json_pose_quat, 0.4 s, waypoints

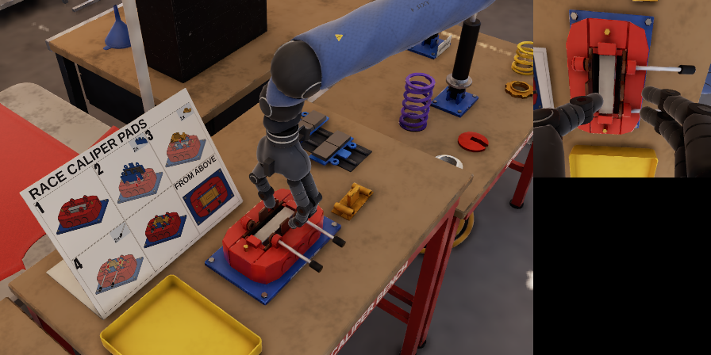R 791 71 142, -1 0 -100, -100 -8 1, 50, tips 0 -37 177, 15 35 178, -15 36 178. Base. Camera 220 689 1000, 52 -52 -68, -72 -69 -2
{"arm": {"position": [0.791, 0.071, 0.142], "rotation": [0.004, 0.735, -0.678, -0.004], "gripper": 0.050, "thumb": [0.000, -0.037, 0.177], "index": [0.015, 0.035, 0.178], "middle": [-0.015, 0.036, 0.178]}, "base": [0.000, 0.000, 0.000]}

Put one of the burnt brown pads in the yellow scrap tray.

{"arm": {"position": [0.790, 0.071, 0.139], "rotation": [0.003, 0.736, -0.677, -0.004], "gripper": 0.038, "thumb": [0.000, -0.028, 0.177], "index": [0.015, 0.026, 0.178], "middle": [-0.015, 0.027, 0.178]}}
